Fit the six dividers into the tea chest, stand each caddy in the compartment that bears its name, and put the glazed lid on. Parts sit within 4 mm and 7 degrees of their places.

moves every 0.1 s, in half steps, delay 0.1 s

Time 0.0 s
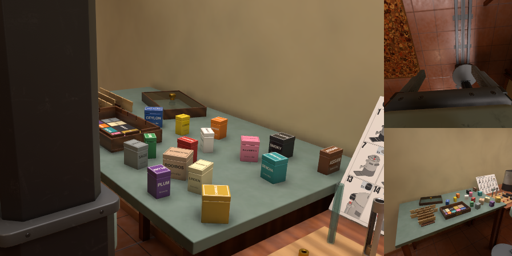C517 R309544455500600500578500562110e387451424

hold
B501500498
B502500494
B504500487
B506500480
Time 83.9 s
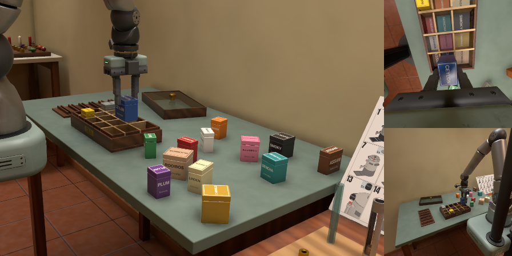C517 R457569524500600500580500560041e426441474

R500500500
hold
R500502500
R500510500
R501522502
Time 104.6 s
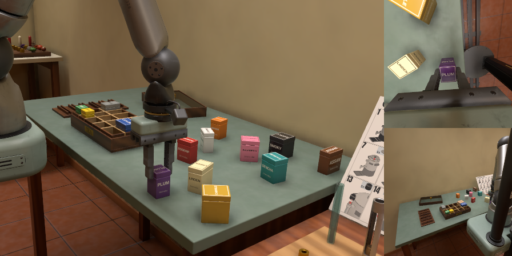C517 R485588449500600500417500444035e444449456

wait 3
R500498500
R500488500
R500472500
R500442500
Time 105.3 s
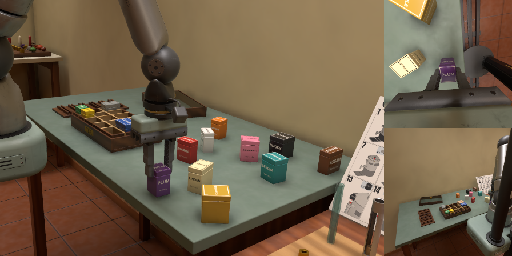C517 R485587449500600500417500444035e443449456

R498418504500498500500
R491418515500492500500
R485434533500486500500
R472462562501476502500
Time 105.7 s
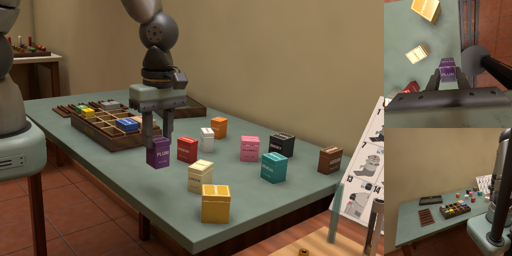C517 R484570451501600500420501441035e430441458

R457486590501464502500
R449498607500458500500
R444500615500456500500
R443500617500454500500
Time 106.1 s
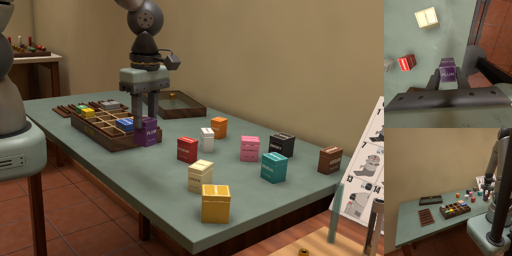C517 R474567472500600500439500421035e419438463

R443502617500454500500
R442500618501454502500
R442500618501454502500
R441500617501454502500
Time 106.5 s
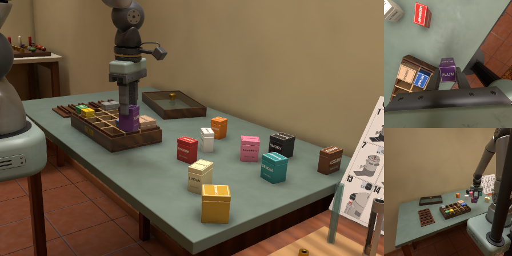C517 R461567498500600499471500404035e414437469

R439500618501454502500
R440500620503454501500
R439500618503454501500e519510538
R439500615500454500500e522514543
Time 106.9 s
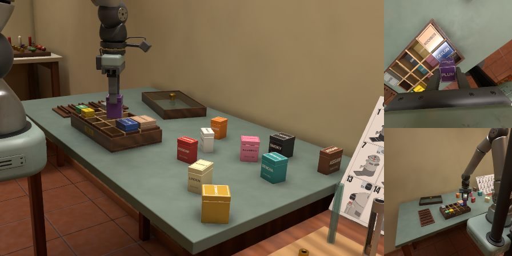C517 R449567521500600500502500400035e414438477

R439500615500454500500
R438500616501454502500
R441500610501456502500
R448502598502460499500
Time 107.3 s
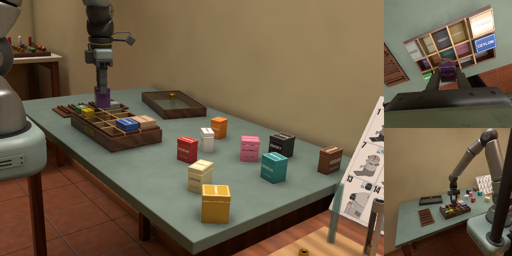C517 R434567550500600499541499409035e419442488

R454504582502466499500
R470510554501478502500
R486514527501488502500
R495510508
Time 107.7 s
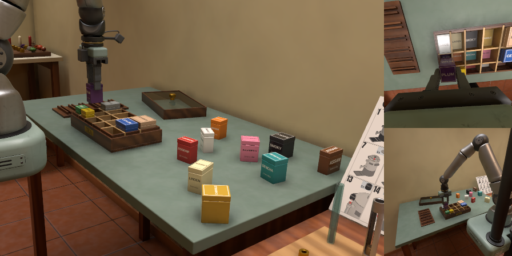C517 R425569565500600500560500420035e421447499

hold
R500500500
hold
R500502500
R500512500
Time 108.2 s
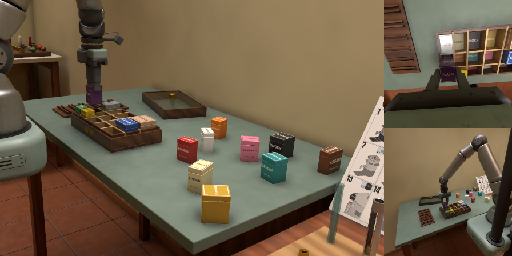C517 R425570566500600500561500421035e422448501

R500522500
R501528502
R501534502
R500538500
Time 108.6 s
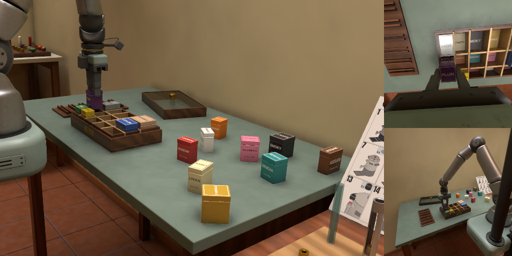C517 R425575566500600500561500421035e423449503

R499538498
R500536500
R500532500
R500524500
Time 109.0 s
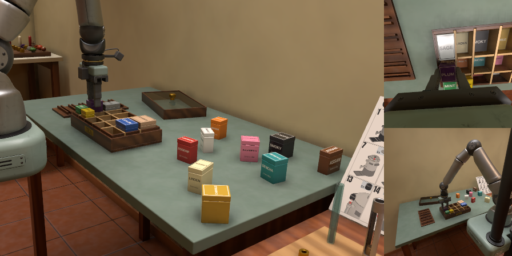C517 R425583566500600500561500421035e425453509

R500514500
hold
hold
R500500500
hold
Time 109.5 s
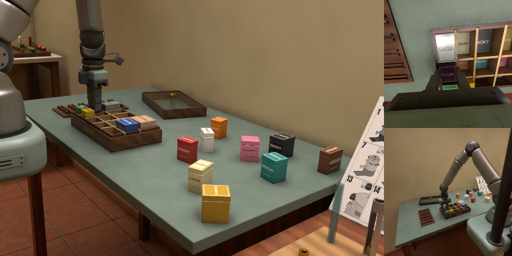C517 R425586566500600500561500421035e425455511

R500500500500500500510
R500500500500500500509
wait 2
R500498500
R500490500e504496491
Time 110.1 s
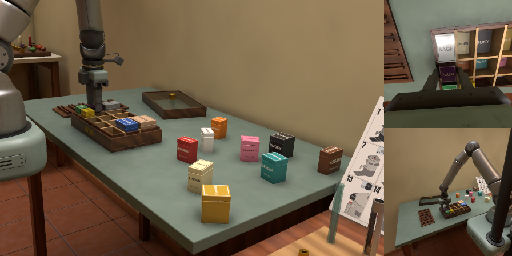C517 R425586566500600500561500421044e425455511

R500478500e502490485
R500458500e493480474
R500442500e487472463
R499452498e488478470
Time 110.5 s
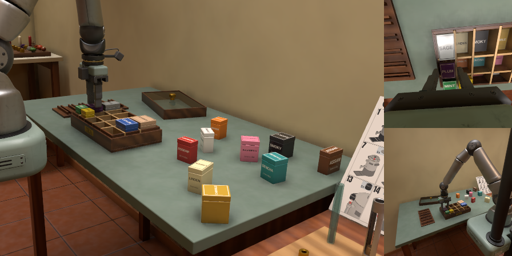C517 R425581566500600500561500421044e425453508

R500470500e494488483
hold
R500496500
R500500500
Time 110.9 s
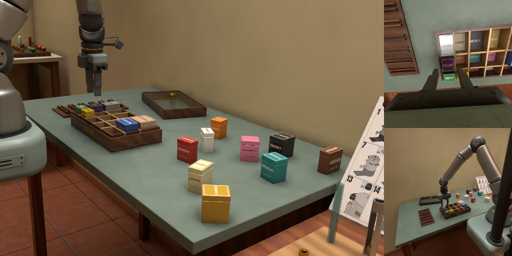C517 R425573566500600500561500421044e423449503

hold
B500499500
B500494500
B501483500
B501471500
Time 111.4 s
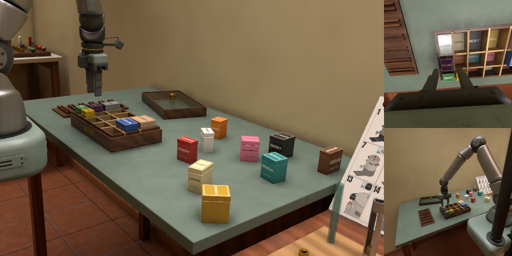C517 R426573564500600500561500421044e424449502

B501460500
B503451500
B503444500
B502440499
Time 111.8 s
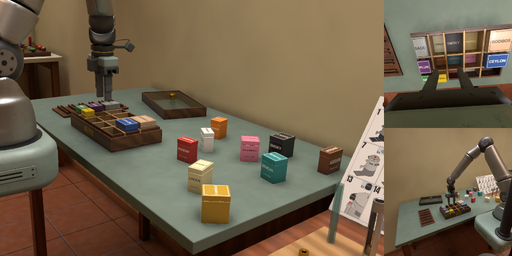C517 R438573549500600500561500421044e434449489

B503438499
B503438500
B502440500
B503445500
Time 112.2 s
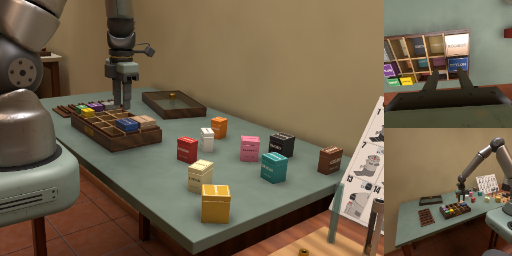C517 R455573527500600500561500421044e451449467

B503452500
B501461500
B501471500
B501483500
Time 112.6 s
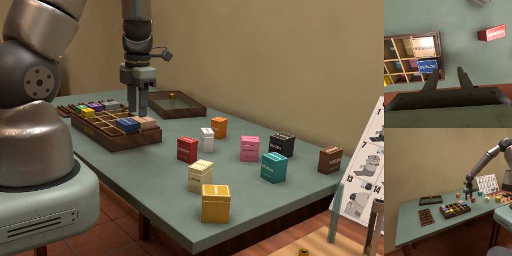C517 R467573511500600500561500421044e465449450

B500494500
hold
hold
hold
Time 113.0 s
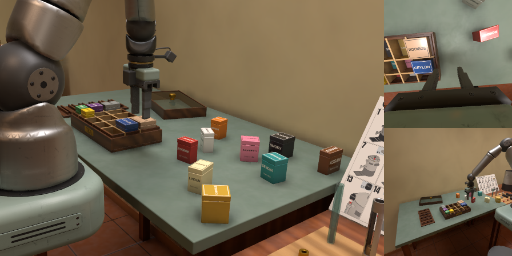C517 R469573509500600500561500421044e467449446

hold
hold
R506500494500504500524
R511500484500510500500
R530500460500524500500
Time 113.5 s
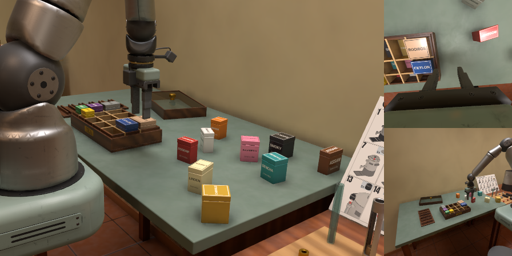C517 R469573509500600500560500420048e467449446

R548500437500540500500
R562500417500554500500
R570500405500562500500
R574500400500564500500
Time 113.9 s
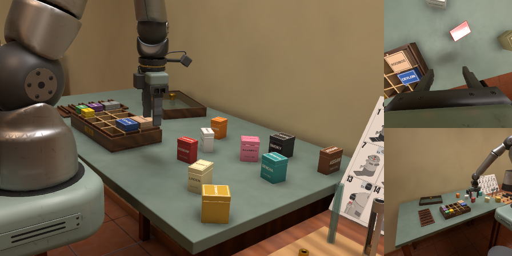C517 R479573496500600500534500406068e467445438

R577500400500564500500
R577500400498564501500
R574504403498562501500
R566520412499556498500
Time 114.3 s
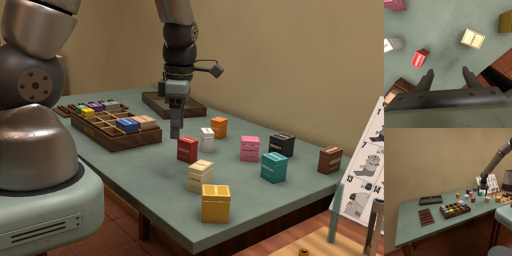C517 R496573473499600500485500401068e467442428

R555532429499546498500
R534530453500530500500
R516522476499514498500
R506512491
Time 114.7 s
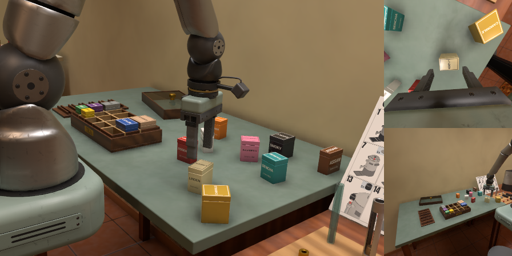C517 R508579458499600501452500412068e472443425

R502504499
R500500500500500500500
hold
R500502500
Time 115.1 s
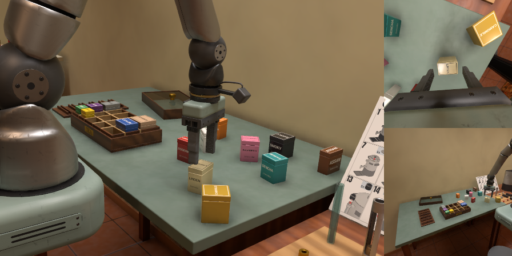C517 R509580456500600500450500414068e473444426

R498514501
R499528503
R499536503500502500500
R498534501e530518514
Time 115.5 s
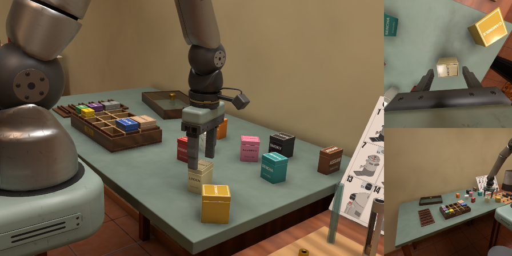C517 R509584457500600500450500414068e475445428

R498522501e520512506
R500508500500500500460
R500502500500500500460
R500500500500500500460
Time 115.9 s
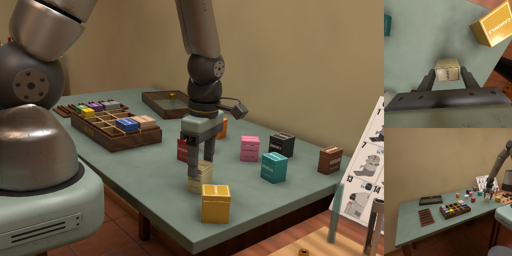C517 R508588457500600500449500414053e480448430

R500500500500500500490
R500500500500500500490
R500500500500500500490
R500498500
R500488500
R500474500
